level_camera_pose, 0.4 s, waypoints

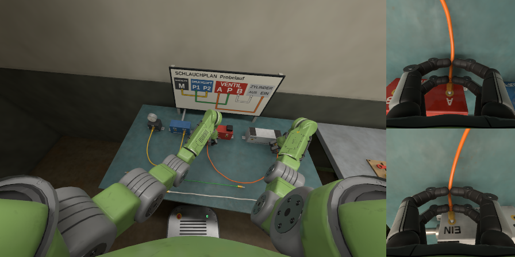R 523 741 363, 0 100 0, -98 0 19, 1, tips 19 -10 131, 18 7 132, -18 10 130, -18 -10 130. L 97 742 426, 0 100 2, -99 0 13, 1, tips 19 10 131, 18 -7 131, -18 -10 130, -18 10 130. Base. Head 0 54. Camera 777, 0 81 59, 100 0 0
R631685341500600500402500519001t500500500i500500500m500500500r500500500 L524686356500600502401500513001t500500500i500500500m500500500r500500500 B500500500 E500500

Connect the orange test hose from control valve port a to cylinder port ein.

R631684344501600500402501518000t499519485i500472476m500474480r500525480 L525685360500600502401500513000t500481485i500528476m500525480r500475480 B501500500
